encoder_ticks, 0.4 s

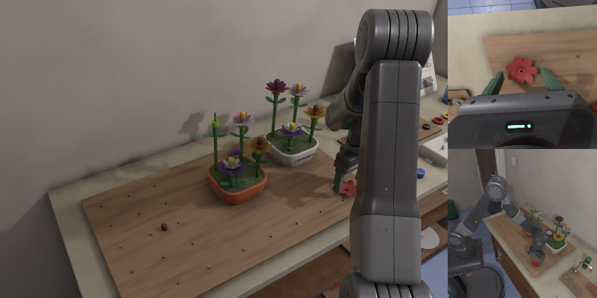R joints 16 49 85 0 46 -38, 538 -208 46, 0 0 -100, -37 93 0, 81. Torso joints 456. Base. Camera -200 301 794, 78 -15 -60, -19 -98 0
2235,2604,3015,2051,2572,1612,81,456,0,0,2048

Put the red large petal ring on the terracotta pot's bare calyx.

2234,2615,3017,2051,2560,1612,70,456,0,0,2048
